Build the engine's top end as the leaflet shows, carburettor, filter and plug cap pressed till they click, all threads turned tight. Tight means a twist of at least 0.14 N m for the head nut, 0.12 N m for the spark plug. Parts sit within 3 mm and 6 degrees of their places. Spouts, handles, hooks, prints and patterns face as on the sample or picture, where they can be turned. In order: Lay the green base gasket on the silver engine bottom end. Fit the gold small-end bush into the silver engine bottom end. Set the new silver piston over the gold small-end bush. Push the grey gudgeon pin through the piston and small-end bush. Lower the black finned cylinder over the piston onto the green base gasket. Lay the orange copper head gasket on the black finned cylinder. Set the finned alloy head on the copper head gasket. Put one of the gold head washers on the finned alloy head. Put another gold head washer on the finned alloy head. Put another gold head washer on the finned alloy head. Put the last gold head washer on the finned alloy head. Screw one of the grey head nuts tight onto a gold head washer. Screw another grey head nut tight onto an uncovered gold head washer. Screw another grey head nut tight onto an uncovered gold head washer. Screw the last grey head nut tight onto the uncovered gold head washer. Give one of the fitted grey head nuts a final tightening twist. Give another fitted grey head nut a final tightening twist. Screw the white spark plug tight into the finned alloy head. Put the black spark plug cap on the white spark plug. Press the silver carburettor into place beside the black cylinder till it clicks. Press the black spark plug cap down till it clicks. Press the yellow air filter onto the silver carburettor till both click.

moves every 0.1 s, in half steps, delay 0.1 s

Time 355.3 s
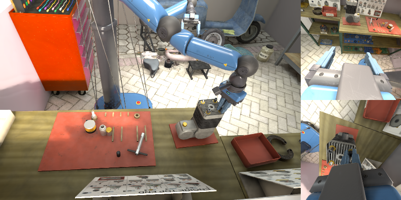C546 R590645377500600500546500411012e525580423 L575634525497554416400500504094e504633569

R500498500500606500500
R500498500500606500500
R500498500500606500500
R500498500500606500500
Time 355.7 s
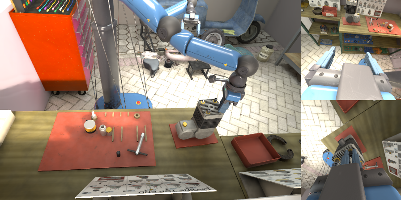C546 R590645377500600500467500406012e525580423 L575634525497554416400500504094e504633569

R500498500500606500500
R500498500500606500500
R500498500500606500500
R500498500500606500500
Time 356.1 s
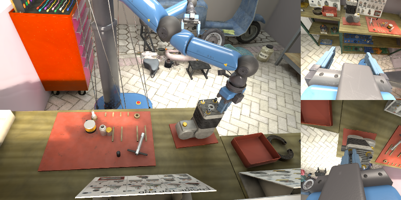C546 R590645377500600500409500459012e525580423 L575634525497554416400500504094e504633569

R500498500500606500500
R500498500500606500500
R500498500500606500500
R500498500500606500500
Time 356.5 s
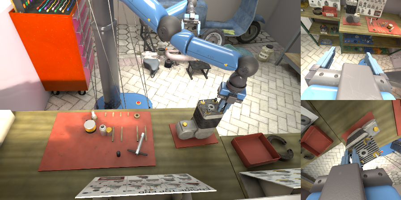C546 R590645377500600500408500539012e525580423 L575634525497554416400500504094e504633569

R500498500500606500500
R500498500500606500500
R500498500500606500500
R500498500500598500500
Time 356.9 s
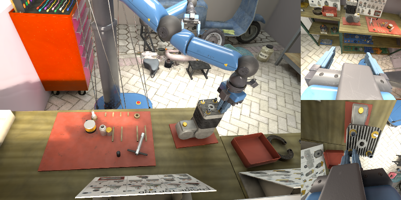C546 R590645377500600500465500594012e525579423 L575634525497554416400500504094e504633569

R500498500500560500500
hold
R500498500500504500500
hold
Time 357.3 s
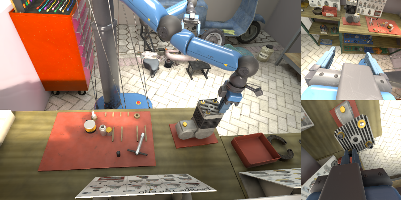C546 R590645377500600500511500599012e526579423 L575634525497554416400500504094e504633569

R500498500500506500500
R500498500500524500500
R500498500498540500500
R498498500498532500500
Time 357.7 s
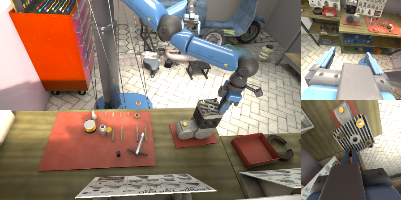C546 R590645377500600501519500598012e526579423 L575634525497554416400500504094e504633569

hold
hold
R500498500500502500500
hold
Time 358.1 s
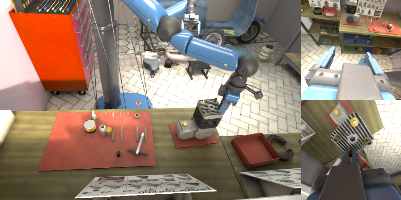C546 R590645377500600500531500595012e525580423 L575634525497554416400500504094e504633569

R500498500500508500500
R500498500500522500500
R500498500500526500500
hold
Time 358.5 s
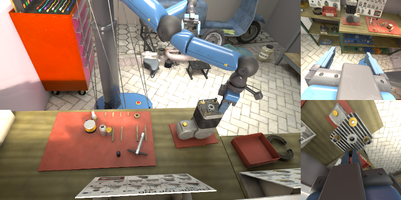C546 R590645377500600500538500592012e525579423 L575634525497554416400500504094e504633569

hold
hold
R498498500500502500510
R498498500500502500508
hold
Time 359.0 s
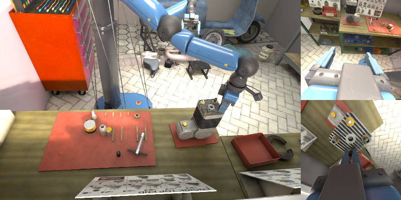C546 R590645377500600500543500590012e525579423 L575634525497554416400500504094e504633569

hold
hold
hold
hold
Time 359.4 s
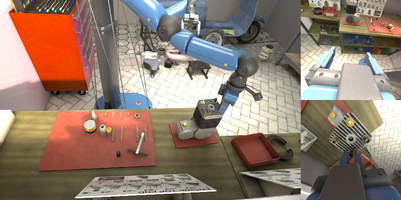C546 R590645377500600500544500590020e525580423 L575634525497554416400500504094e504633569

hold
R500482502
R494464499500498500500
R469466487500486500500
R439476473500474500500
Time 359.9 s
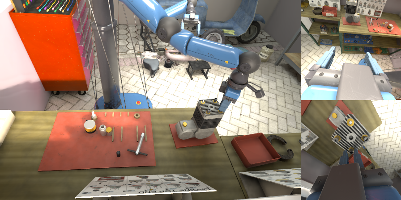C546 R589640376500600500542500591020e525581423 L575634525497554416400500504094e504633569

R416486468500464500500
R402494464500458500500
R398504467500454502500
R397512471500454502500
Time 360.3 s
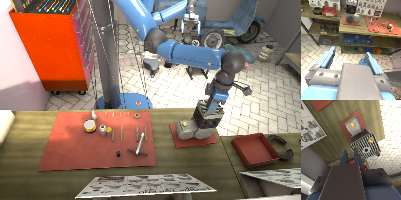C546 R570638369500600500514500599020e514594422 L575634525497554416400500504094e504633569

R399520475500454500500
R400524477502454500500
R400526481500452502500
R399526485500450502500
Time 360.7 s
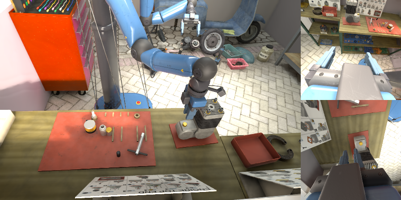C546 R547642363501600500478500598020e500606422 L575634525497554416400500504094e504633569

R399528487498450500500
R398528489496450499500
R398528495496448501500
R399528499496448501500
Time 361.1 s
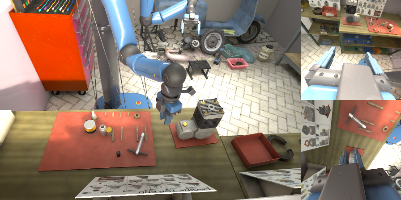C546 R525648360501600498443502582020e487615426 L575634525497554416400500504094e504633569

R400530504498446502500
R400530508500444502500
R399530512499444504500
R399530516501444504500
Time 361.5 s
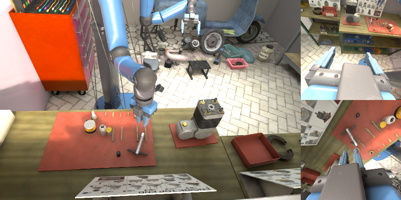C546 R502655361502600497414503552020e474622432 L575634525497554416400500504094e504633569

R400532520503442505500
R402532522503440505500
R403534526502438502500
R405534531502436502500
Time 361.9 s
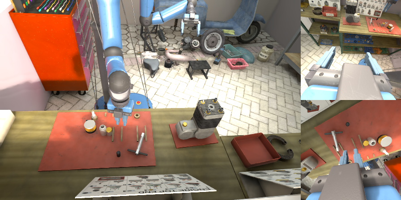C546 R480662366500600499400500509020e465627440 L575634525497554416400500504094e504633569

R408536535500434502500
R410536537500432500500
R411536540500432502500
R413536544500430502500
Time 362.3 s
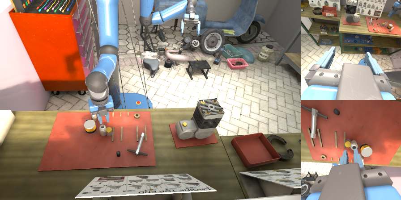C546 R459671374501600500409501459020e459630450 L575634525497554416400500504094e504633569

R416538546500430502500
R423536545500432502500
R433534543500438502500
R444530538500444502500
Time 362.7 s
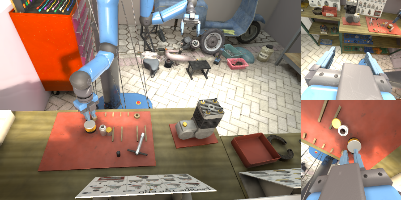C546 R441679384501600500441500419020e456632460 L575634525497554416400500504094e504633569

R455526532500454502500
R466522525500464502500
R482520516502480500500
R493518505502494500500
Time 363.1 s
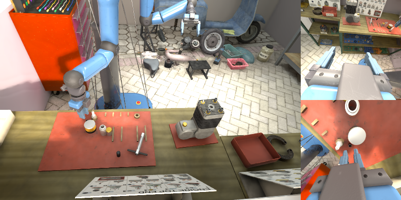C546 R432685391500600500470500405020e456632466 L575634525497554416400500504094e504633569

hold
R500502500
hold
hold
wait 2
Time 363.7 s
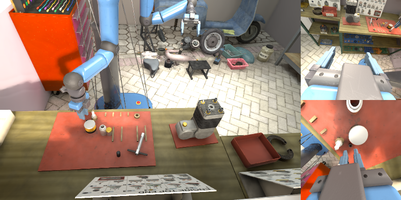C546 R431686391500600500471500404020e457632466 L575634525497554416400500504094e504633569

hold
R500510500500502500500
R502520500500504500500
R502524500
R500524500
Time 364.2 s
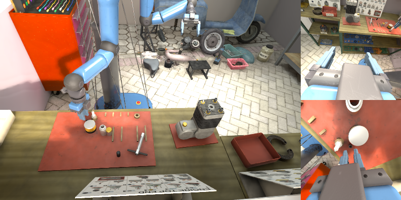C546 R431689391500600500469500405020e457632466 L575634525497554416400500504094e504633569

R498524500
R500524500
R500522500
R500516500
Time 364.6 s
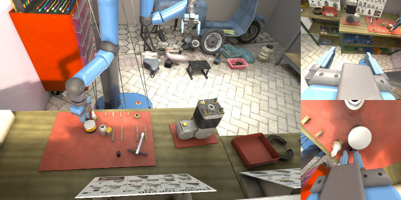C546 R431694391500600500469500405020e457632466 L575634525497554416400500504094e504633569

R500508500
R500502500
hold
hold
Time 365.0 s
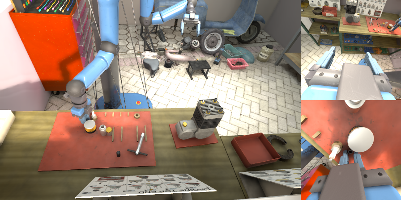C546 R431697391500600500469500405020e457632466 L575634525497554416400500504094e504633569

R500500500500500500480
hold
hold
R500498500
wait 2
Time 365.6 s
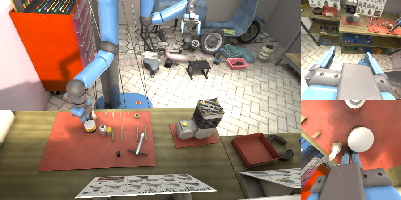C546 R431697391500600500469500405012e457632466 L575634525497554416400500504094e504633569

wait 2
R500490500
R500480500
R500470500
R500462500
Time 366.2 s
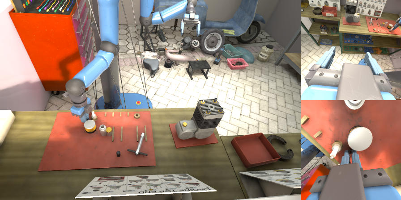C546 R431694391500600500469500405012e457632466 L575634525497554416400500504094e504633569

R500452500
R505444497500498500500
R522442487500484500500
R542446476500466500500
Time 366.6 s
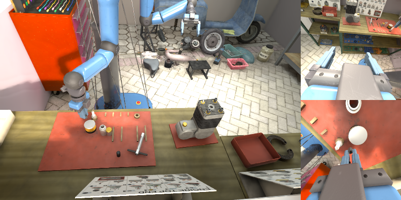C546 R432684390500600500469500405012e457632466 L575634525497554416400500504094e504633569

R559452468500454500500
R572456462500446500500
R582460461500442498500
R590464463500438498500
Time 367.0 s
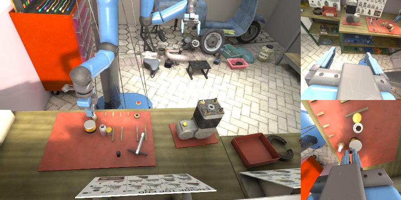C546 R444673384499600500502500400012e457632461 L575634525497554416400500504094e504633569

R594468465500438500500
R596468467500440500500
R597468472496442497500
R599470474492444497500
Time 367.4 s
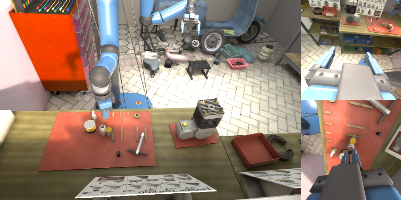C546 R465665376499600500548500412012e460631452 L575634525497554416400500504094e504633569

R600472478492444499500
R600470482492446499500
R601470486492448499500
R602472491494448499500
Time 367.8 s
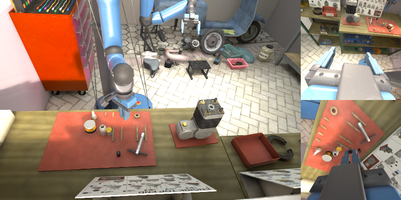C546 R488659371501600494581496441012e466629446 L575634525497554416400500504094e504633569

R602474495494448499500
R601474499496450499500
R603474503498452500500
R602474509498454500500
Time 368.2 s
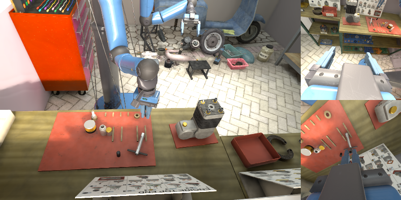C546 R511653370504600491597494478012e474626440 L575634525497554416400500504094e504633569

R601474515498454500500
R600476519500456502500
R600476521500456502500
R598476522502458502500
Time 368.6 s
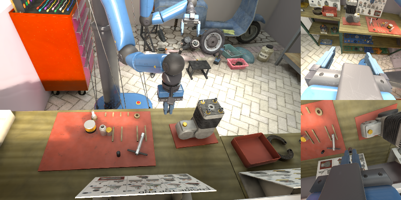C546 R534647373506600492599495513012e486621435 L575634525497554416400500504094e504633569

R591478525501460504500
R583480528501464504500
R573482527504468503500
R565484526504472503500
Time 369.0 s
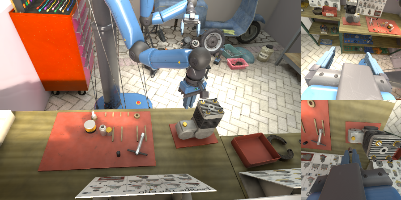C546 R554642378504600495590498543012e498614433 L575634525497554416400500504094e504633569

R557486524502476502500
R547488521502480502500
R538490520504484503500
R530492516504488503500
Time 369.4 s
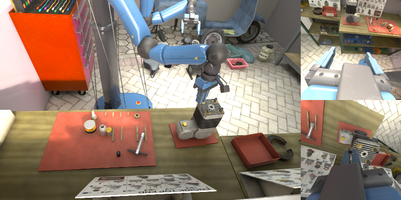C546 R567640384502600498580499560012e507608432 L575634525497554416400500504094e504633569

R523494511501490504500
R513496508501494504500
R505498505
hold
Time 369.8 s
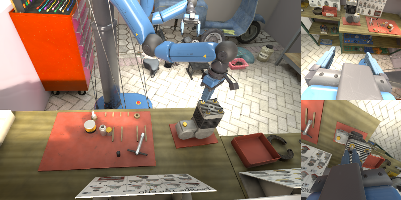C546 R573638387499600500575501566012e512604432 L575634525497554416400500504094e504633569

hold
hold
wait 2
R500498500500498500500
hold
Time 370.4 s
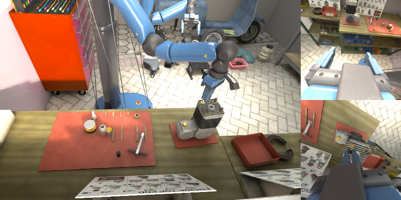C546 R573638387499600500575500566012e512604432 L575634525497554416400500504094e504633569

hold
hold
R504510501
R508518503500500498500
R506518503
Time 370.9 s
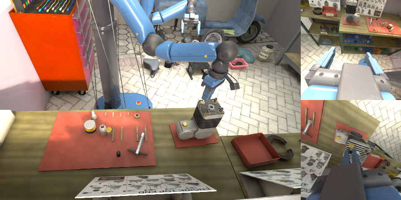C546 R573639387499600500575500566012e512604432 L575634525497554416400500504094e504633569

R502514500
R500512500
R500510500
R500506500
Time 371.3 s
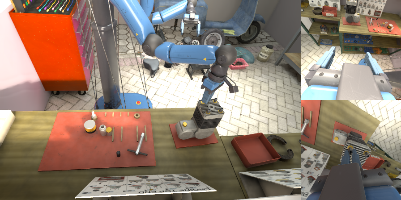C546 R574643387500600500575500566012e511604432 L575634525497554416400500504094e504633569

hold
hold
R500504500502500500510
R500504500502500500509
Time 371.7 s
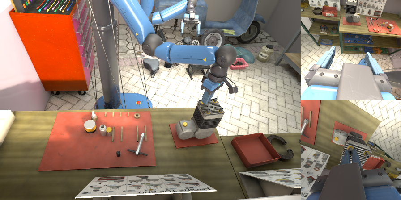C546 R574643387500600500575500566012e511604432 L575634525497554416400500504094e504633569

R500502500500500500500
hold
hold
hold
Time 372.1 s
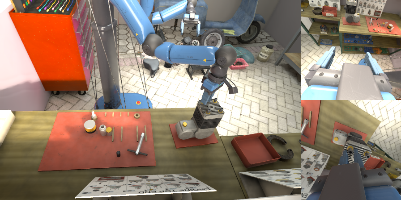C546 R574644387500600500575500566021e511604432 L575634525497554416400500504094e504633569

R498500502
R495502507
R493504509
R491506509
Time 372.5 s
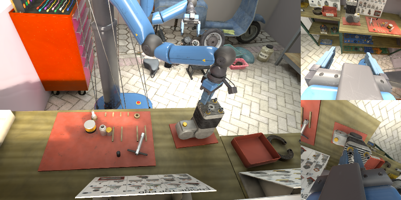C546 R574644388500600500575500566021e511605433 L575634525497554416400500504094e504633569

R493506505
hold
hold
R500498500500500500479
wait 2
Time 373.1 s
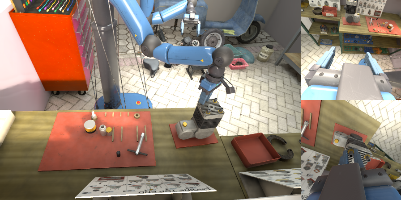C546 R573645389500600500575500566021e510607434 L575634525497554416400500504094e504633569

hold
hold
hold
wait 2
R500500500500546500500
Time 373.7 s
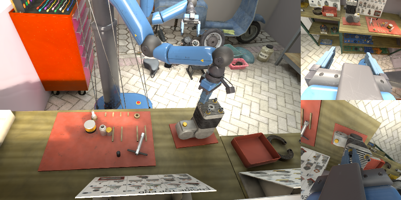C546 R572645389500600500575500566012e510607434 L575634525497554416400500504094e504633569

R500500500500592500500
R500500500500606500500
R500500500500608500500
R500500500500608500500
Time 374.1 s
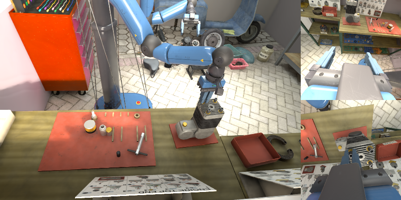C546 R572645389500600500600500507012e510607434 L575634525497554416400500504094e504633569

R500500500500608500500
R500500500500608500500
R500500500500608500500
R500500500500608500500
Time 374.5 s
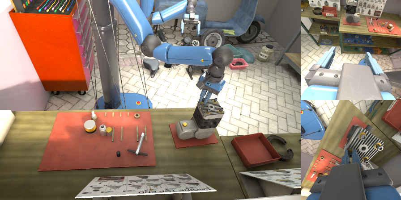C546 R572645389500600500572500431012e510607434 L575634525497554416400500504094e504633569

R500500500500608500500
R500500500500608498500
R500500500500608498500
R500500500500608500500
